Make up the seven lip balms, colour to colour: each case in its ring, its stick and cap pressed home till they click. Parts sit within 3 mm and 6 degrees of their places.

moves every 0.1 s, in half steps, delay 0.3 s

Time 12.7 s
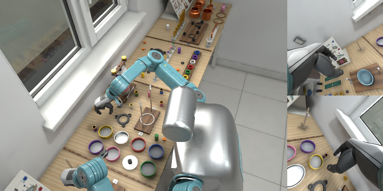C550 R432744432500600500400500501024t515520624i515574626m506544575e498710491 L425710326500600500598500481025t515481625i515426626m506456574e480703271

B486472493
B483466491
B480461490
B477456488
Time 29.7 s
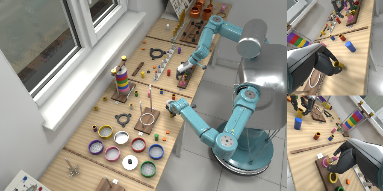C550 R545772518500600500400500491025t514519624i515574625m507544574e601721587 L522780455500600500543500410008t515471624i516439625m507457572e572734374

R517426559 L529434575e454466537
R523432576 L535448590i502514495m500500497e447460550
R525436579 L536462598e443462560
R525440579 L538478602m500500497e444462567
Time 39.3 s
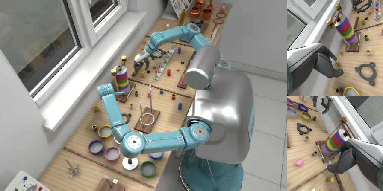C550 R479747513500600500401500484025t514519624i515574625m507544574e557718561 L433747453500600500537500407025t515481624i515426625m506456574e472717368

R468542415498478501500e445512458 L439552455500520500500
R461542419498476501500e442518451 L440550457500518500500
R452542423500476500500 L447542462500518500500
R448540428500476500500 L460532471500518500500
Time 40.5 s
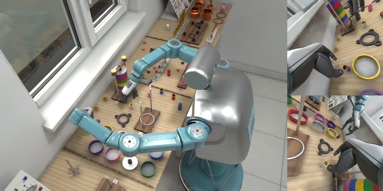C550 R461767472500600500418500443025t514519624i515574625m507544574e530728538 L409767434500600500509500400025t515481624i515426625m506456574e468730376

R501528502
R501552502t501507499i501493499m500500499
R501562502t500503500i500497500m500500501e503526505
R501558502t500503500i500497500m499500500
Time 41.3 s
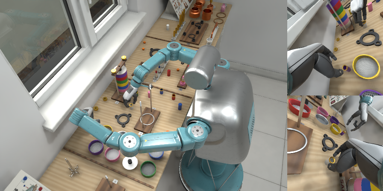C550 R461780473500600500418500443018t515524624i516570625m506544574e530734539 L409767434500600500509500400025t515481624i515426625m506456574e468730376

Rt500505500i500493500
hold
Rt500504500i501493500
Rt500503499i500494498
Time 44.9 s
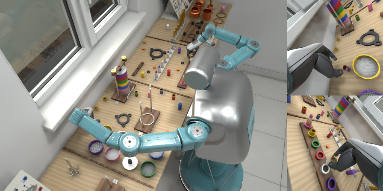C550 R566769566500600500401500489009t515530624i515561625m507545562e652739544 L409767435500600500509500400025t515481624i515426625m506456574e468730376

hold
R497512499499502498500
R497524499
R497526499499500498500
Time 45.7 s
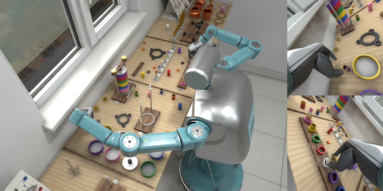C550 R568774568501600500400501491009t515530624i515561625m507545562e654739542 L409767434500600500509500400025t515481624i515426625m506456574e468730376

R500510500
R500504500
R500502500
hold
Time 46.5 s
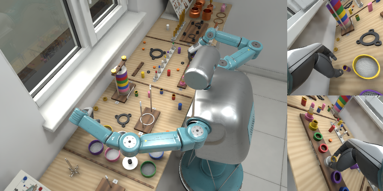C550 R568778568501600500400501491009t515530624i515561625m507545562e654739541 L409767435500600500509500400025t515481624i515426625m506456574e468730376

Rt500499500 L501556502t500496500i500503500m500500501e501520493
Rt500498500i500501500e500508500 L500538500t500496500i500503500
Rt500498500i500502500 L500520500i500502501m500500501
Rt500494500i500507500m500500502 Lt500497500i500503500
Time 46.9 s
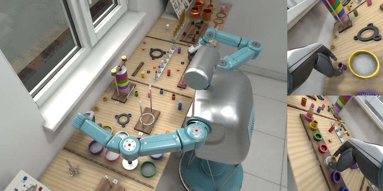C550 R568778568501600500400501491011t515528624i516563626m507545562e654739541 L409778435500600500509500400018t515476624i515430625m506456574e468734374

Rt500491500i500511499 Lt500497500i500504500
Rt500493500i500509500m500498507 Lt500496500i500505500
Rt500497500m499498508
Rm499499508 Lt500497500i500505500
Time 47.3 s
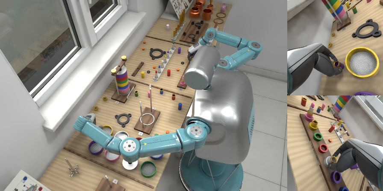C550 R568778568501600500400501491017t515524624i515567626m507545563e654740541 L409782435500600500509500400014t515473624i516432625m506456575e468736373

Rm499500505 Lt500499499i500503499
R500498500 L500498500t500493498i501508497m500500498
R500480500 L500482500t501486496i502513496m500500497
R497460499m500500501 L503462501t501485496i502513496m500500497
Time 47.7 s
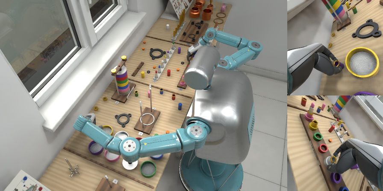C550 R568778568501600500400501491024t515519624i515574626m506543572e654740541 L409782435500600500509500400010t515471624i515436626m506456575e468736373

R474452489 L511442508t502485496m500500497
R447454475498500501500 L522430516i502514496m500500497
R424464465 L536424527499500498500m500500497
R409476459 L549424535m500500497e506462490
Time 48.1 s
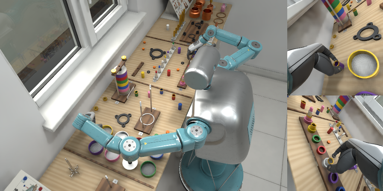C550 R568772568501600500400501491024t515520624i516574626m506543574e654740542 L409776435500600500509500400008t515470624i516438625m506456572e468735373

R400484454 L558430543e506462490
R400486454 L561436545m500500497e507468492
R400486454 L564440546e505470497
R400484454 L564442546m500500497e505468504
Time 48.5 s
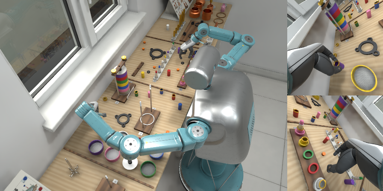C550 R551765560501600499400501491024t515520624i516574626m506543574e644736553 L418760441500600500509500400008t515470624i516438625m506456568e469728371

R400486454 L555454542
R400486454 L540468531m500499498
R400486454501500502500 L524484517
R406486456e389486516
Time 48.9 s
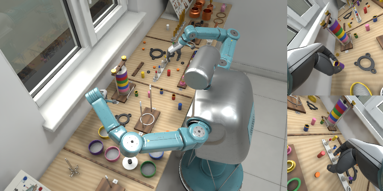C550 R529762551501600499400501491024t515520624i516574626m506543574e624733566 L431748451500600500509500400008t515470624i516438625m507456565e470721371

R420488462e409482506 L500498500502500499500
R439490473e433486500
R468494485e462498499 L500500500
R488498495e489502501
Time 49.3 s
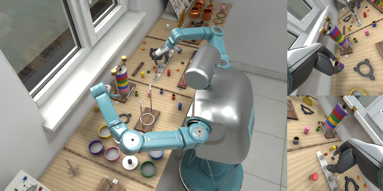C550 R509759541501600499400501491024t515520624i516574626m506543574e599731572 L436745454500600500509500400008t515470624i516438625m507455564e471718372

hold
hold
hold
hold
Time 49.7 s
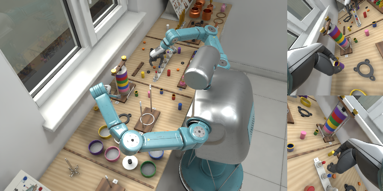C550 R503758539500600499400500491024t515520624i516574626m506543574e589729572 L436745454500600500509500400008t515470624i516438625m507455564e470718372

R501502502
hold
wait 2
B499498500
B497493502
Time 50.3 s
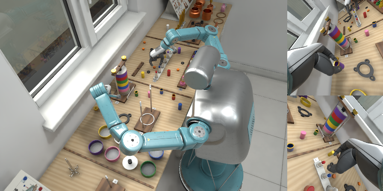C550 R503758539500600500400500491024t515520624i516574626m506543574e590729572 L436745454500600500509500400008t515470624i516438625m507455564e471718372

R503500501 B495486504
B493479506
B491472507
B488466509
B486460511
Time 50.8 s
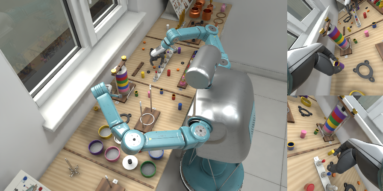C550 R504758540500600500400500491024t515520624i516574626m506543574e591729574 L438745455500600500510500400008t515470624i516438625m507455564e473718373

B485454513
B483449514
B481444515
B480441516
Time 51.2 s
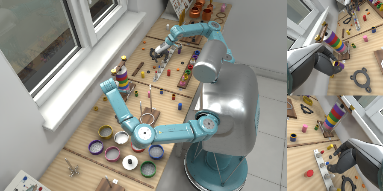C550 R512758549500600500401500488024t515520624i516574626m506543574e598729585 L448745462500600500512500401008t515470624i516438625m507455564e485718381

B480438517
Lt503485495i502513495m500500499 B479436517
B478434518
B478433518
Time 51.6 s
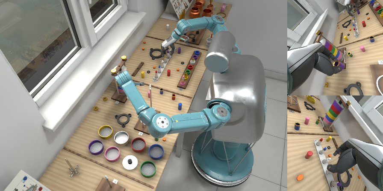C550 R524758564500600500401500483024t515520624i516574626m506543574e608729604 L464745473500600500517500401008t515470624i516438625m507455564e505718395

B478434518
B478435518
B479436518
B480438517
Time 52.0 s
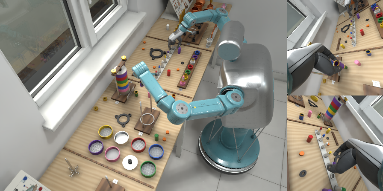C550 R537758582500600500402500478024t515520624i516574626m506543574e619729627 L482745489500600500522500403008t516469624i516437625m507455563e527718412

B481442516
B482446515
B483450513
B485455512
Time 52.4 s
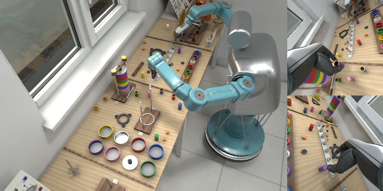C550 R549758601500600500404500473024t515520624i516574626m506543574e628729650 L499745504500600500528500404008t516469624i516437625m507455563e549718430

B487461511
B489467509
B491473507
Lt501486496 B493480505
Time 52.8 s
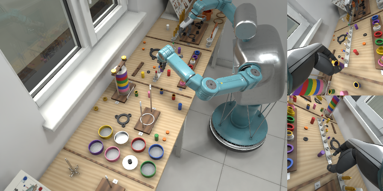C550 R558758616500600500405500469024t515520624i516574626m506543574e635729668 L512744518500600500532500405008t516469624i516437625m507455563e565718446

B495488504
B498495502
hold
hold
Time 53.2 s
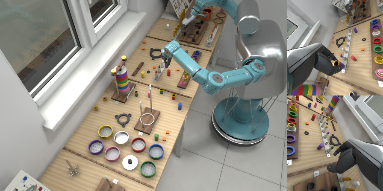C550 R563758624500600499406500466024t515520624i516574626m506543574e638729678 L519745525500600500534500406008t516469624i516437625m507455563e573718454

hold
hold
L519506520
L539514541
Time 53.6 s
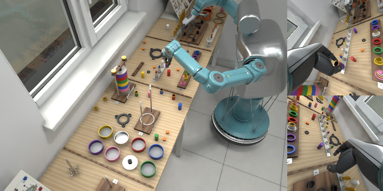C550 R563758625500600500406500466024t515520624i516574626m506543574e638729679 L519745525500600500534500406008t516469624i516437625m507455563e574718455

L559522558
L568526568
L574528575e496492511
L575526576
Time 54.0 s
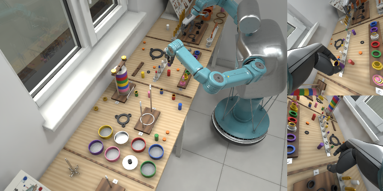C550 R563758625500600500406500466024t515520624i516574626m506543574e638729679 L525746531500600500534500406008t516469624i516437625m507455563e574719455

L575526576
L575526576
L575526576
L574526575e486486548
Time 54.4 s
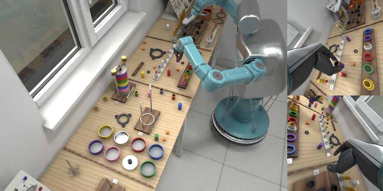C550 R563758625500600500406500466024t515520624i516574626m506543574e639729679 L541752547500600500534500406008t516469624i516437625m507455563e573718457

L574528575e486484556
L574528575e487484567
L574532575
L569534570
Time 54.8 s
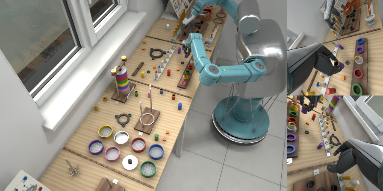C550 R563758625500600500406500466024t515520624i516574626m506543574e638729679 L557758563500600500534500406008t516469624i516437625m507455563e570716466

L554540553
L536540536
L518526518
hold
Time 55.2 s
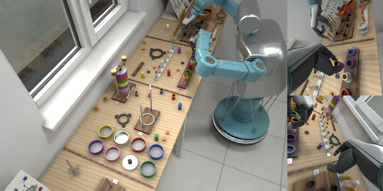C550 R563758625500600500406500466024t515520624i516574626m506543574e639729679 L572765578500600500534500406008t516469624i516437625m507455563e568713481

hold
L499500498
hold
hold
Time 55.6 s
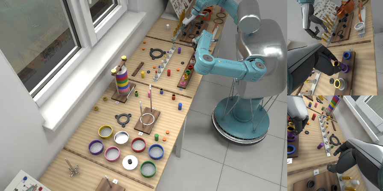C550 R563758625500600500406500466024t515520624i516574626m506543574e639729679 L575770581500600500534500406008t516469624i516437625m507455563e567715487

hold
L497500499
hold
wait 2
L502510499499500503500
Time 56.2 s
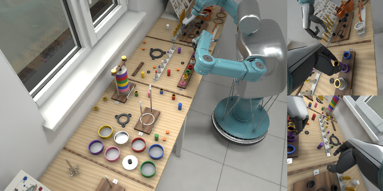C550 R563758625500600500406500466024t515520624i516574626m506543574e639729679 L575770581500600500534500406008t516469624i516437625m507455563e567716487

L502522499
L500526500
L500524500e498506501
L500520500
L500518500
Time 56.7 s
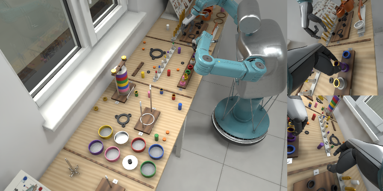C550 R563758625500600500406500466024t515520624i516574626m506543574e639729679 L575772581499600500534500406008t516469624i516437625m507455563e566717487

L500516500
L500512500
hold
hold
